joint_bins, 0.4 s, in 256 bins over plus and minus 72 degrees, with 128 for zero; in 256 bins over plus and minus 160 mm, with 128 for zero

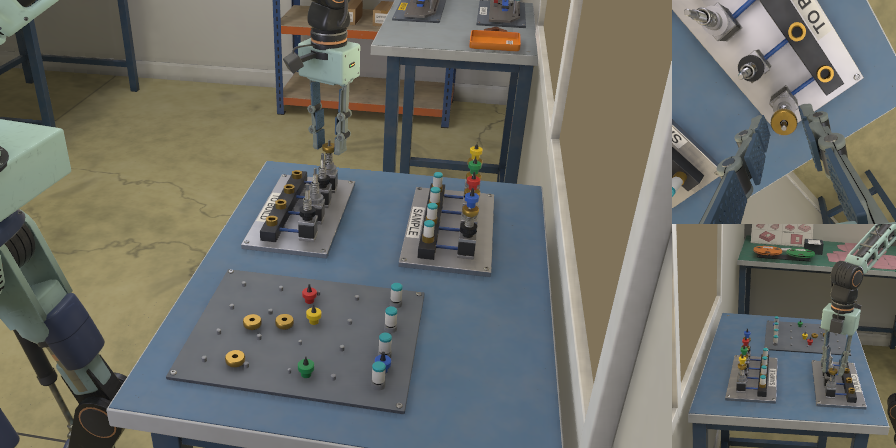R joints -40 52 13 70 -12 59 -21, 454 453 102, 0 0 -100, -97 26 0, 35. Torso joints 397. Base. Camera 863 -750 673, -27 82 -51, 95 31 0

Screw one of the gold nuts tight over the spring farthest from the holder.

138 131 146 127 111 131 53 65 128 128 128 128
